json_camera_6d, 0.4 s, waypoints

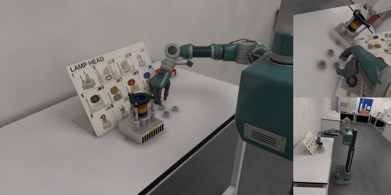R 69 12 1211, 3 88 48, -62 39 -68, 35, tips 15 22 125, 24 71 126, 6 72 125, -10 40 66, -21 39 60. Base. Camera 643, -4 -88 -48
{"arm": {"position": [0.069, 0.012, 1.211], "rotation": [0.786, 0.281, -0.551, -0.618, 0.393, -0.681], "gripper": 0.035, "thumb": [0.015, 0.022, 0.125], "index": [0.024, 0.071, 0.126], "middle": [0.006, 0.072, 0.125], "ring": [-0.010, 0.040, 0.066], "little": [-0.021, 0.039, 0.060]}, "base": [0.000, 0.000, 0.000]}

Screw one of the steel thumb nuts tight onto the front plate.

{"arm": {"position": [0.070, 0.026, 1.219], "rotation": [0.785, 0.282, -0.552, -0.619, 0.394, -0.679], "gripper": 0.030, "thumb": [0.015, 0.025, 0.125], "index": [0.024, 0.066, 0.126], "middle": [0.006, 0.069, 0.125], "ring": [-0.010, 0.040, 0.066], "little": [-0.020, 0.039, 0.060]}, "base": [0.000, 0.000, 0.000]}
